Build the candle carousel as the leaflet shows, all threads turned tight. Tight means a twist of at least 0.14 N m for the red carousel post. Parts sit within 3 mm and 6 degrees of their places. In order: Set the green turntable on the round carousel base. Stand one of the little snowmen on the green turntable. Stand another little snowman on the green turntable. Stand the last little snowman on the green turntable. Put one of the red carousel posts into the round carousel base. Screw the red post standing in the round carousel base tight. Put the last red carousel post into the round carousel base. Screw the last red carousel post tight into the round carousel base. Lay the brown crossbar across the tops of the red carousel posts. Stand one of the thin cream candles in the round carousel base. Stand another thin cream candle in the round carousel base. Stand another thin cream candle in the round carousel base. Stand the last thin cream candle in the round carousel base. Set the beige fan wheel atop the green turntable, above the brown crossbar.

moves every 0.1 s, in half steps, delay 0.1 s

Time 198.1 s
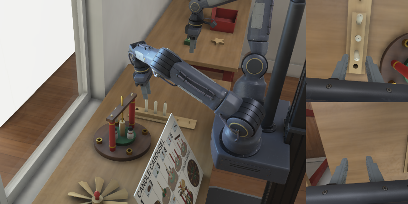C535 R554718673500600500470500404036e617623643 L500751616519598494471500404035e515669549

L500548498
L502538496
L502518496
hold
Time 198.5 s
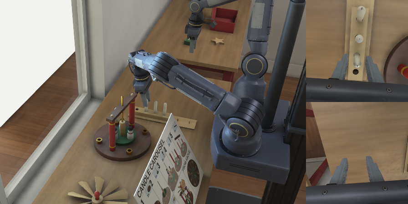C535 R554718673500600500470500404036e617623643 L500761616519598494471500404035e514674551

hold
L500498500500500500475
hold
hold
hold
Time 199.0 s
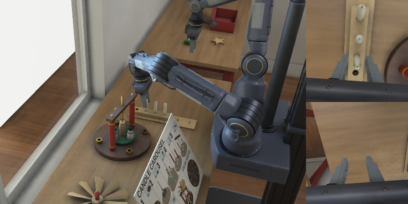C535 R554718673500600500470500404036e617623643 L500762616519598494471500404029e514674551

hold
hold
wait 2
L502476496
L498452496e502482488
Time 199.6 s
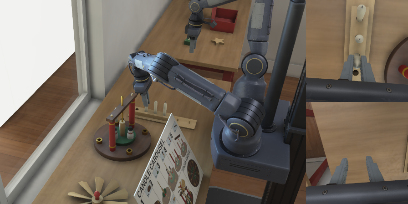C535 R554718673500600500470500404036e617623643 L500762616519598494471500404013e514674551

L484434492
L464432483
L440432471
L423438459
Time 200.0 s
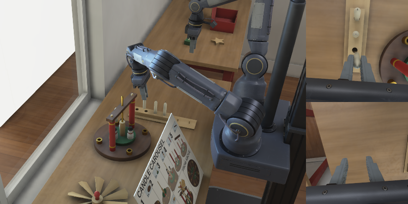C535 R554718673500600500470500404036e617623643 L497750615519598494471500404013e514670548

L419440445
L425440435
L433440427
L441444419
